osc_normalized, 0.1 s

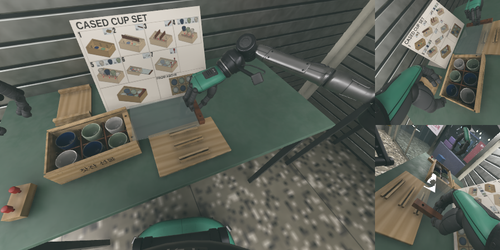R 498 -83 874, -5 20 -98, -20 96 21, 13, tips 16 35 123, 23 62 125, 6 62 125, -10 43 56, -21 38 54. L 378 330 1002, -1 0 -100, -90 43 0, 34, tips 15 -22 124, 24 -71 125, 6 -72 125, -9 -40 66, -22 -39 59. Base. Camera 146 -9 1257, 58 -8 -81, -10 -99 2

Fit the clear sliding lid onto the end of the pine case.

[0.004, 0.003, -0.001, 0.009, 0.010, 0.027, 1.00, 0.000, 0.000, 0.000, 0.000, 0.000, 0.000, 0.000, 0.000, 0.000, 0.000, 0.000, 0.000, 0.000, 0.000, 0.000, 0.000, 0.000, 0.000, 0.000, 0.000, 0.000, 0.29, 0.000, 0.000, 0.000, 0.000, 0.000, 0.000, 0.000, 0.000, 0.000, 0.000, 0.000, 0.000, 0.000, 0.000, 0.000, 0.000, 0.000, 0.000]
